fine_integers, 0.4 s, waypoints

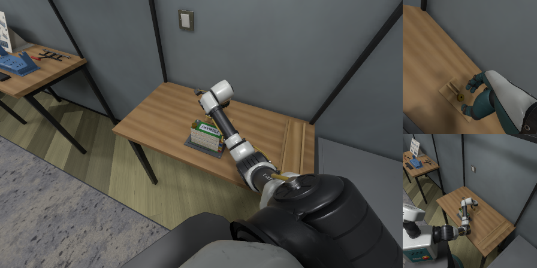R 540 -484 90, -1 0 -100, 71 -71 -1, 36, tips 14 21 125, 24 73 125, 6 72 126, -10 40 66, -22 39 60. Base. Head -34 49. Camera 76 -59 660, 52 -36 -77, -56 -83 1
53978,-48438,8962,-28990,-11977,62,3592,1440,2139,12458,2406,7257,12548,648,7205,12554,-967,4014,6561,-2160,3944,5961,0,0,0,-5984,8487

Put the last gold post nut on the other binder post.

54493,-50313,3226,-30211,-8513,97,3616,1452,2114,12460,2403,7262,12546,646,7211,12550,-971,4010,6524,-2141,3947,5967,7,7,1,-5974,8485
